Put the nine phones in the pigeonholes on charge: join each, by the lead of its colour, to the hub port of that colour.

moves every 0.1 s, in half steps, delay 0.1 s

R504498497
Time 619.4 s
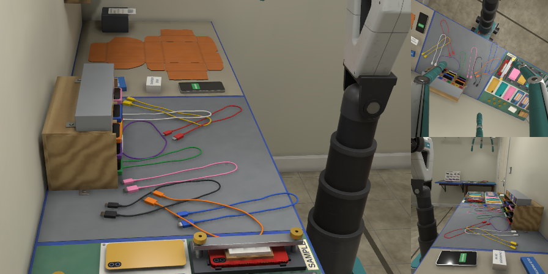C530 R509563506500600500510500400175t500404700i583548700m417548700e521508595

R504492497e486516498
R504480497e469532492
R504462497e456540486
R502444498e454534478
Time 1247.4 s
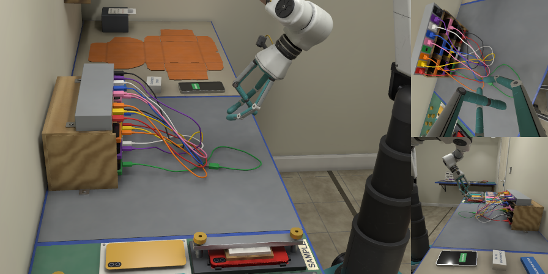C530 R524650535442581505581558492046t500553654i515508699m485509700e516564599

R524596486e502564461
R509586491e505554481
R499572494500504500500e503540492
R497558496
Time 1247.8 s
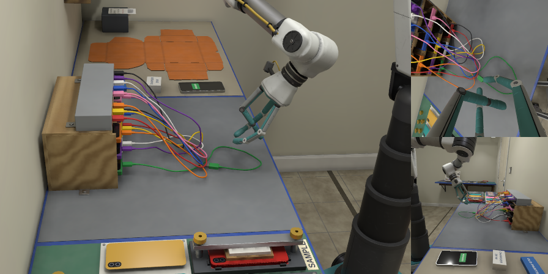C530 R527664533443582508581558490046t500553654i515508699m485509700e516573592

R497542496
R497528496
R500516498
R500510500
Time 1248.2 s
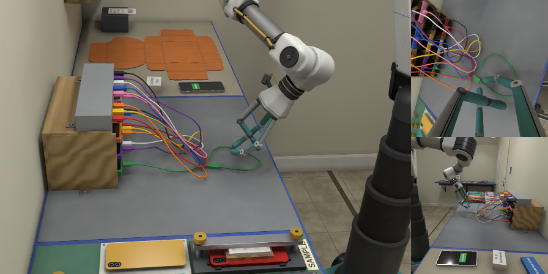C530 R526670533443582508581558489046t500553654i515508699m485509700e517576591

R502504500
hold
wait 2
R491504495
R479512493500498500500
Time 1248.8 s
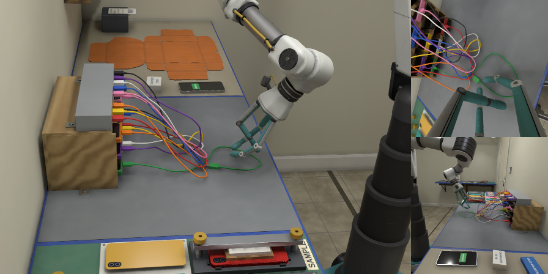C530 R526671533443582508581558489046t500553654i515508699m485509700e517576591

R460522490500496500500
R452530487500494500500
R454536487
R462538489500496500500
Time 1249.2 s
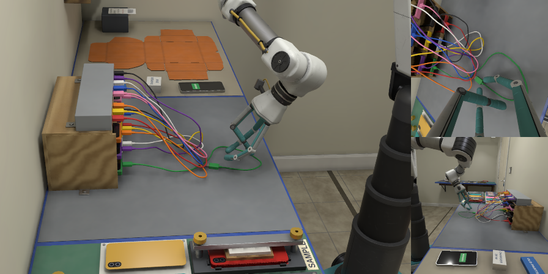C530 R521674532443582507581558490046t500553654i515508699m485509700e517577593

R477536493
R489532496
R498526498e502510500
R502520498e502508498
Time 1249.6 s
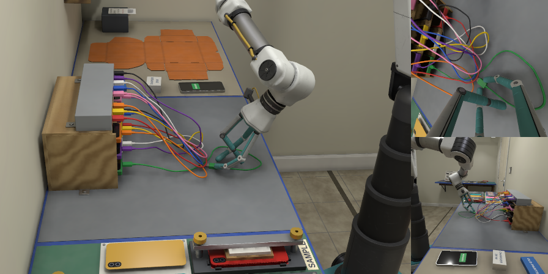C530 R516680531443582507581557491046t500553654i515508699m485509700e517579593

R502514498e498500502
R502510500
Ri499504501m499503501
Ri498507501m498506502
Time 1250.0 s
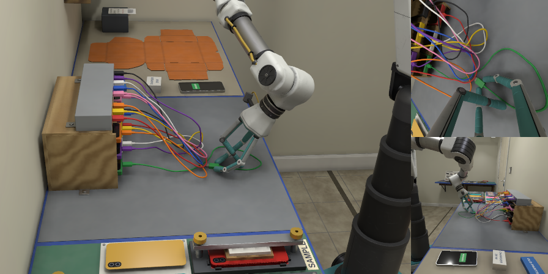C530 R516682530443582506581557491044t500553654i516506699m485506698e517579593

Ri498510502m497509503
Ri497513503m496512504
Ri497515503m496514504
hold
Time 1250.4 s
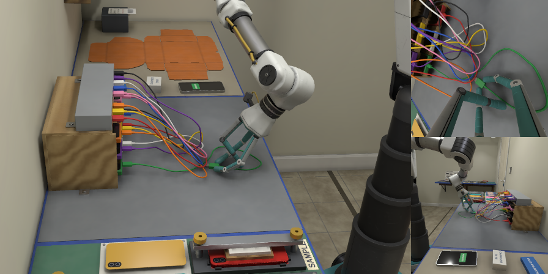C530 R516681530443582506581558491045t500553654i516507700m485508699e517579593

Ri487494498m512494498
Ri478488491m522487491
Ri480490491m521489491
Ri483497493m518497493
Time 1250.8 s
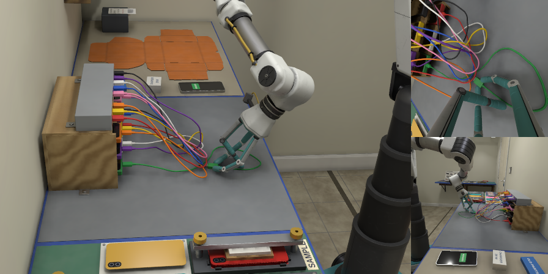C530 R516682530443582506581557491039t500553654i512501698m488501698e517579593

Ri483501495m518501495
hold
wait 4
R506498499
R512496498
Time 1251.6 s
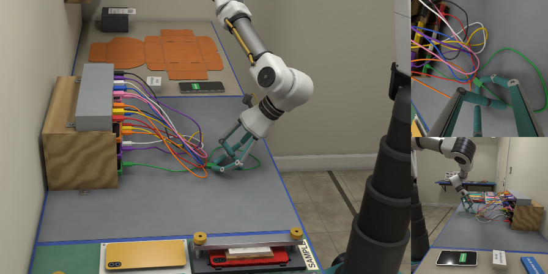C530 R516683530443582506581558491038t500553654i512500698m488500698e517580593

R520492499
R526486498
R532478497
R536470497
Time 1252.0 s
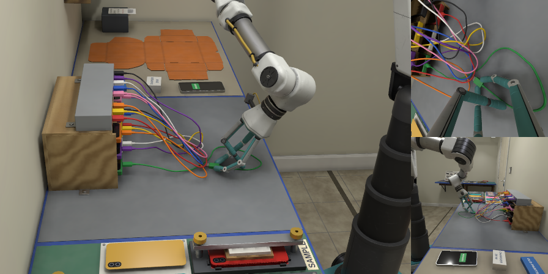C530 R518682530443582506581557491039t500553654i512502698m488502698e517580592

R536460497500498500500
R532450499500496500500
R527438502500494500500
R519428505500492500500e495458519
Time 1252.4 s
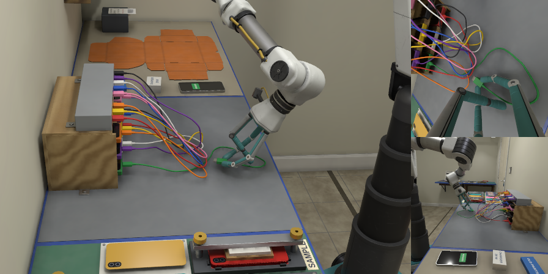C530 R522677530443582506582557492039t500553654i512502698m488502698e517579591

R513418508500492500500e494448527
R505412509500490502500e493440535
R502406514500488500500e497432547
R498402516500486500500
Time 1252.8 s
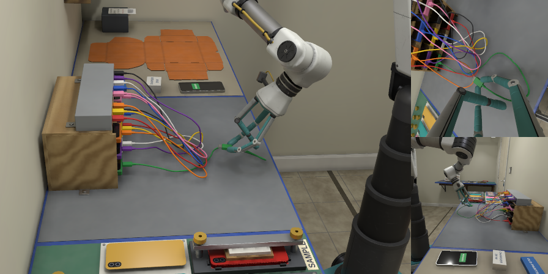C530 R525666531443582503582557495039t500553654i512502698m488502698e516572594

R491398520500484500500
R483396521500484500500
R467398523500484500500
R453402525500484502500
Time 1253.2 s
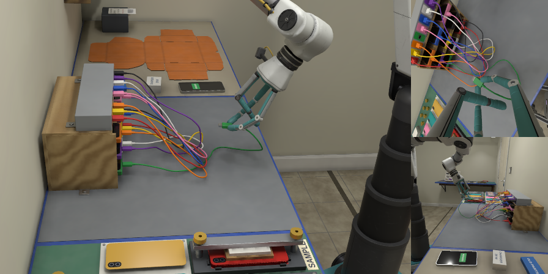C530 R523649534443582498582557502039t500553654i512502698m488502698e517559606

R437410525500486502500
R425420525500486502500e541454611
R412434519500490500500
R401448513500492500500
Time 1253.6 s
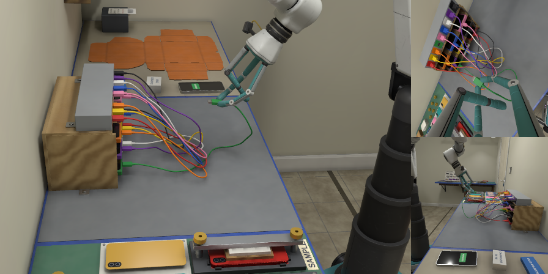C530 R515638537443582494582557508039t500553654i512502698m488502698e521553618

R395464503
R393476498
R394488491500498502500e511498523
R398498491
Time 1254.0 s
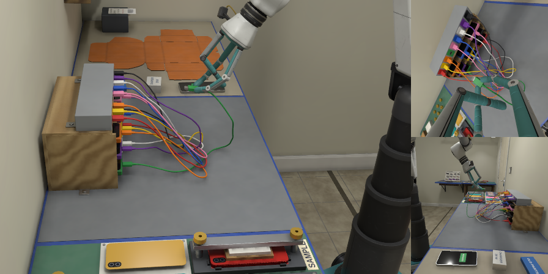C530 R499631538444582492582557511039t500553654i512502698m488502698e525550628

R404506490
R408512491
R414518490
R420522490
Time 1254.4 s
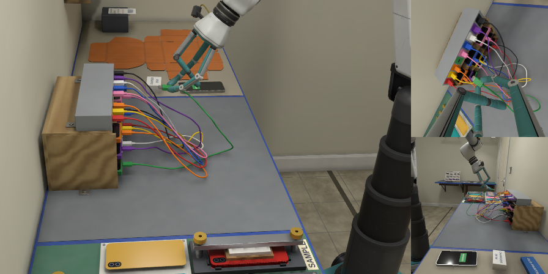C530 R484632537443582492581557511039t500553654i512502698m488502698e525551629

R426528489
R432530490500502500500
R440526491500502498500e491510483
R446520492499504494500e491502479
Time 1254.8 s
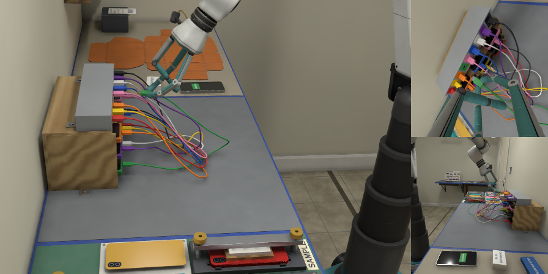C530 R472636536443582492581557511039t500553654i512502698m488502698e524553626

R456510492499504492500e491504479
R465504493499506492500e494502485
R475500494
R483498496499504496500
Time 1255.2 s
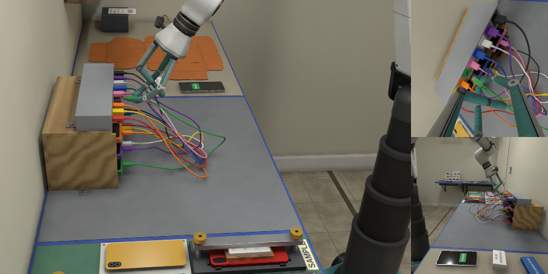C530 R464639535446584493584554509039t500553654i512502698m488502698e523553623

R492498497
hold
R500498498
hold
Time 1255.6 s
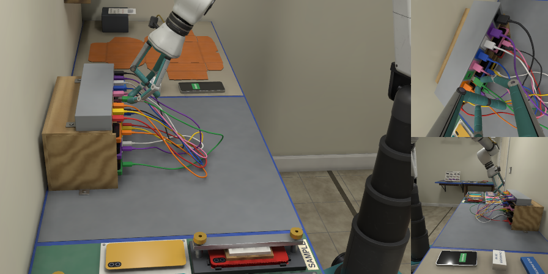C530 R461639535448585494585553508039t500553654i512502698m488502698e522553622

hold
hold
R500496498504500499500
R497496496506500501500
R493496495
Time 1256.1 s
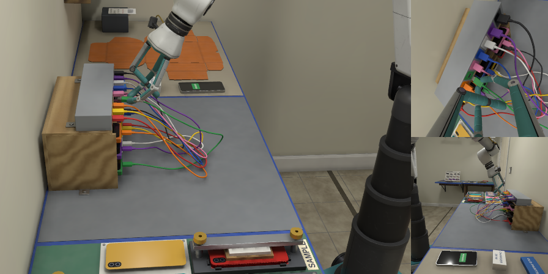C530 R461639534448585494585553508039t500553654i512502698m488502698e522553621

R493496495
R493496497
R494496499
R496496499
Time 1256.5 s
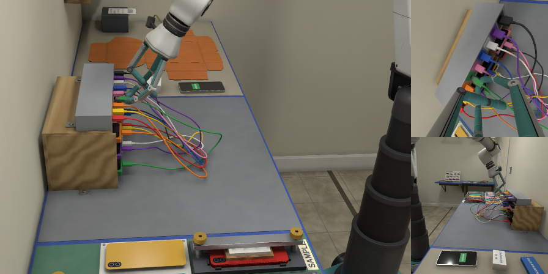C530 R460639534447585496585553509039t500553654i512502698m488502698e521553619

R495498497
R495498497
R495498497
R494496499
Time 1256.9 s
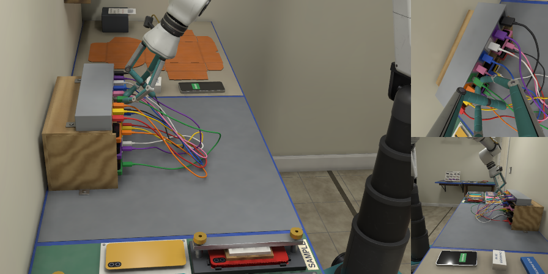C530 R459639534447585496585553509039t500553654i512502698m488502698e521553619

R494496499
R492494499
R492496497
R492496497
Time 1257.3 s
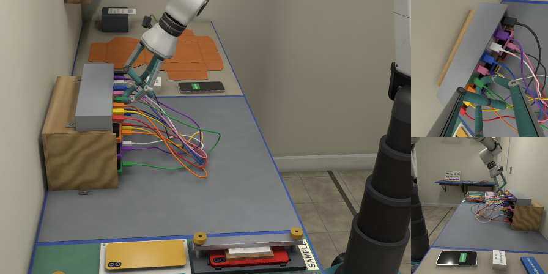C530 R457639534448585496585552509039t500553654i513504699m488505699e521553618

hold
hold
hold
hold
R496496499
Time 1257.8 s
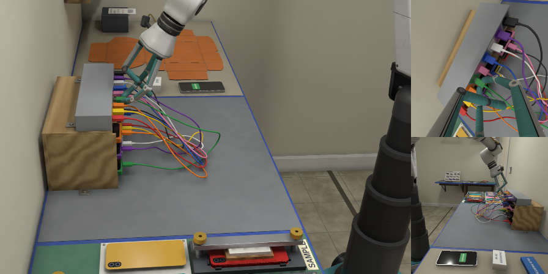C530 R457639534448585496585552509040t500553654i513505699m489507699e521553618

R492494499
R490494499
R488494498
R488494498
hold
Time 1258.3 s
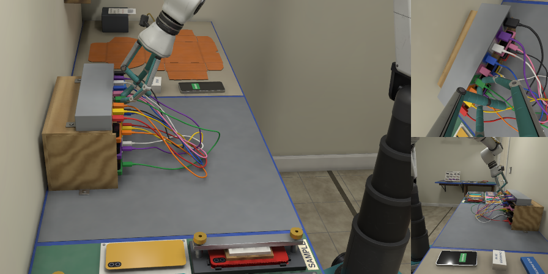C530 R456639534448585496585552509041t500553654i513506699m489508699e521553618

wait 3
R492498499
hold
R490496499
R490496497
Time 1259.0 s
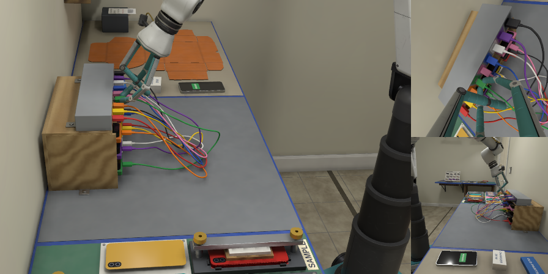C530 R456638533448585496585552509042t500553654i513508699m489509699e521553618

R488496498
R488496498
hold
hold
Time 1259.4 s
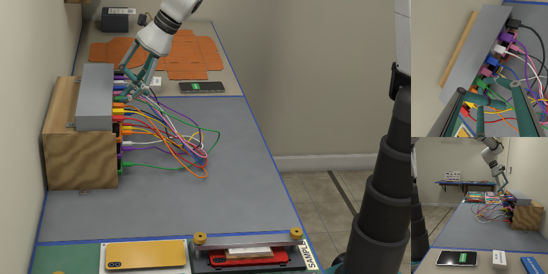C530 R455638533448585496585552509043t500553654i513509699m489510699e521553617

R492498499
hold
hold
hold
R492498499
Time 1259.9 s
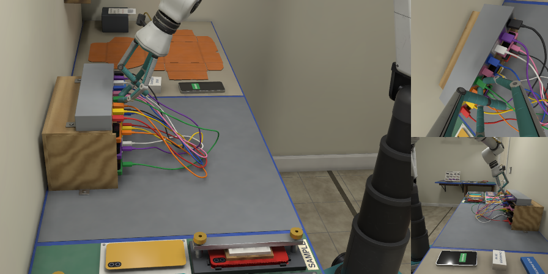C530 R454638533448585496585552509042t500553654i513509699m489509699e521553617

R490498499
hold
R488496500
R486496500
hold
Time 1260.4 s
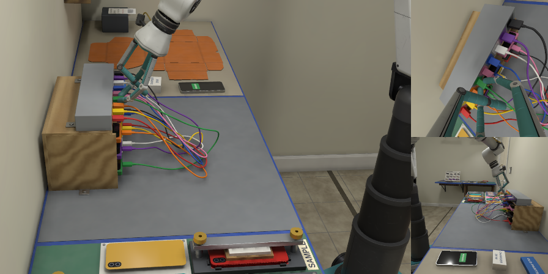C530 R454638533448585496585552509043t500553654i513509699m489510699e520553617

hold
hold
hold
R496498501
R502500500
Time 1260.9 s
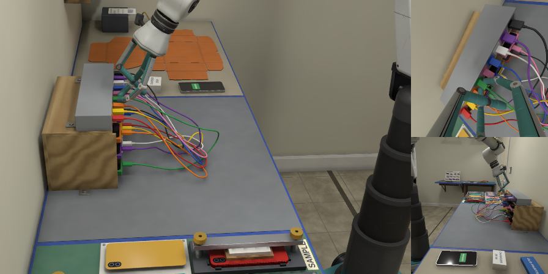C530 R454638533448585496585552509043t500553654i513510699m488511699e520553617

R506500501
R510500501
hold
hold
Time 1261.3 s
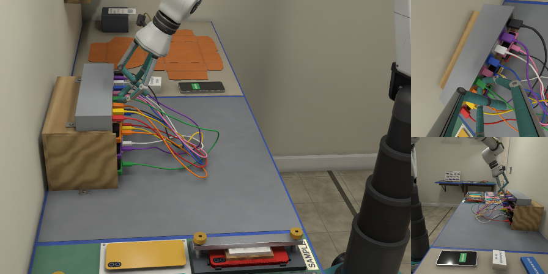C530 R455638533448585496585552509041t500553654i513507699m488508699e521554618

hold
hold
Ri503502500m497502500
Ri504503500m496503500
Ri505503500m495503500
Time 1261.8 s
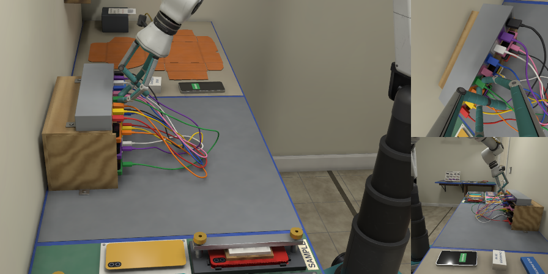C530 R455638533448585496585553509042t500553654i514506699m487507699e521553618

Ri506503500m495502500
Ri506501501m495501501
Ri507500502m495500502
Ri507499503m495499503
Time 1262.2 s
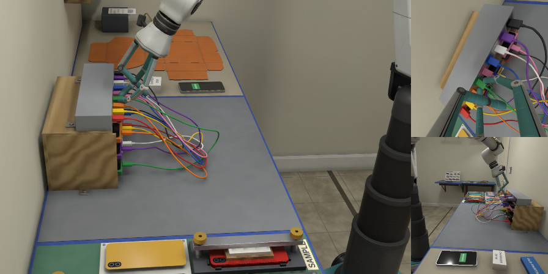C530 R455638533447585496585553509044t500553654i514508698m486509698e521553618

Ri507498504m495498504
hold
Ri507498502m495498502
Ri507498500m495499500
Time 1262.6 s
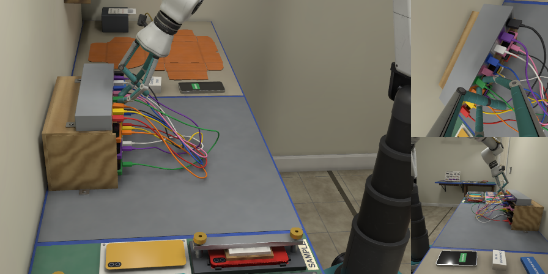C530 R455638533447585496585553509043t500553654i515507701m486507701e521553618

Ri507498499m495499498
Ri506499498m495500497
Ri506499498m496500496
Rm496501498
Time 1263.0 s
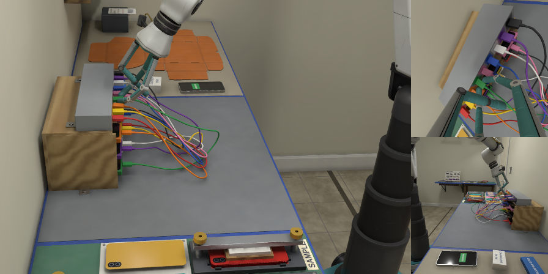C530 R455639533448585496585553509043t500553654i514506697m486507697e521553618

R506490501i507499501m496502501
R508484501i506500503m499503504
R510478499i501502504m506500503
R513474494500498502500i495503503m506500503
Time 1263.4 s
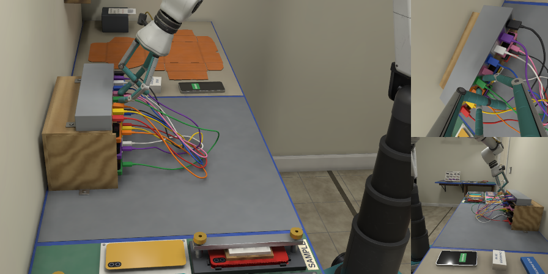C530 R455637534447585496584553509048t500553654i520506700m485509699e521553618

R523478480497496507500i493503502m502499501
R532486469497494508500i496501499m498500500
R537498462496494511500i500500498m497500499
R533508461496494511500e496500488
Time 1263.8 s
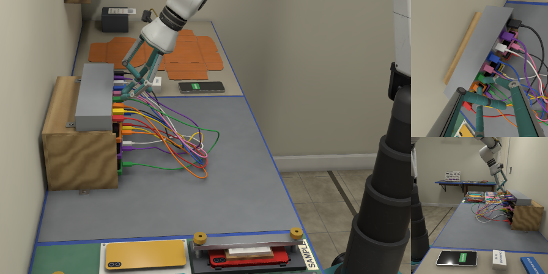C530 R458635531445583494583555510043t500553654i513508701m487508700e521552618

R522516471
R514520482
R505520491
R502518498
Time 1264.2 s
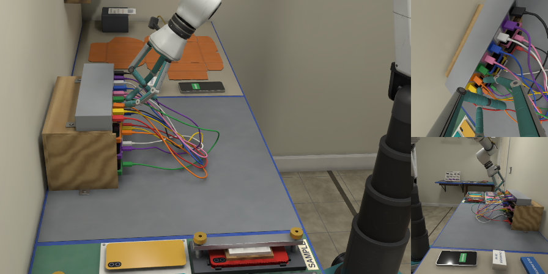C530 R460637526442581492580559511045t500553654i515508699m485508699e520553616

R500512498
R502508500
hold
hold
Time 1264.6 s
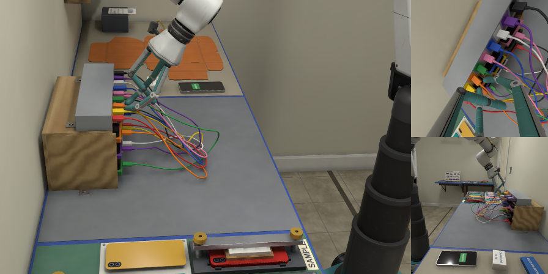C530 R460639526442581492580559511045t500553654i515508699m485508699e520554615

hold
hold
Ri491495500m509495500
hold
hold
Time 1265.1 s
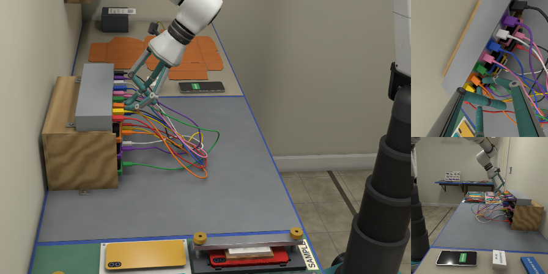C530 R460640526442581492580559511036t500553654i509505700m491505700e520554615

Ri495497499m506497499
Ri494496499m508495498
Ri492495499m510494498
Ri490494498m512493497
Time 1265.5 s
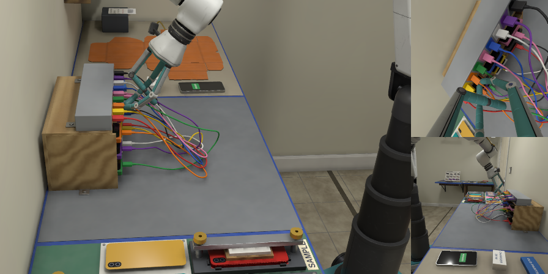C530 R460640526442581492580558511034t500553654i508504701m492504701e520554615

Ri488494496m513493495
Ri486495494m515493493
hold
hold
hold
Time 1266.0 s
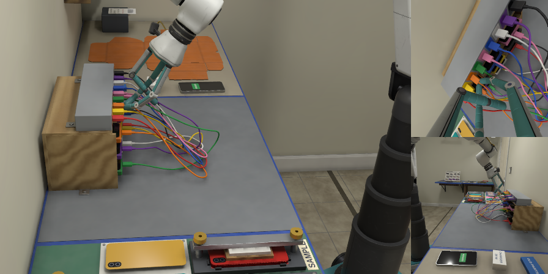C530 R461640526442581492581558511033t500553654i508503701m493503701e520554615

R498496498
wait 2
R498494498
R498492498
R496490499
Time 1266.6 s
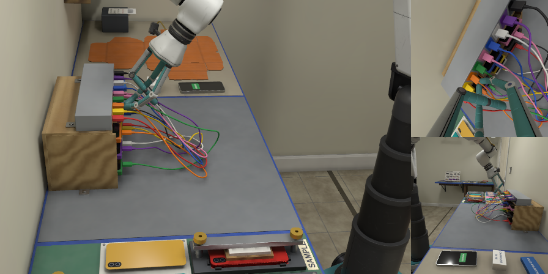C530 R461640526442581492581558511033t500553654i508503701m493503701e520554615

R492490499
R490490497
R486492498i497500498m502500498
R486492498i495498497m503498497
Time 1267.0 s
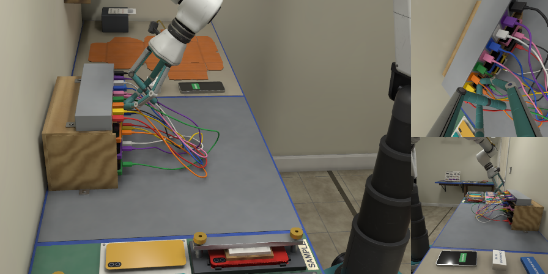C530 R460639526443581492581558511034t500553654i508505701m493505701e520553615

R484492498i493496495m505495496
Ri491491495m508490496
R490494497i490486494m511486495
Ri488482494m512481495
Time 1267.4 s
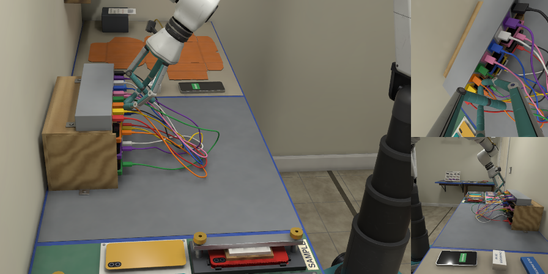C530 R459639526443582492581558511038t500553654i508508700m491508700e520553615

hold
hold
Ri496497499m504497498
Ri493496499m506495497
